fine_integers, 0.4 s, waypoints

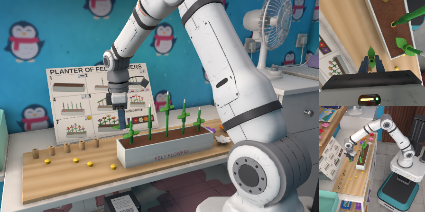R 375 -441 105, -6 -1 -100, -8 100 0, 19. Base. Camera 269 420 454, -2 -95 -31, -100 2 1
37496,-44101,10462,1294,-30805,80,1945,0,0,0

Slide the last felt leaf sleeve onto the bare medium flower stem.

34025,-42071,17135,7498,-28825,740,1924,-3,-3,3
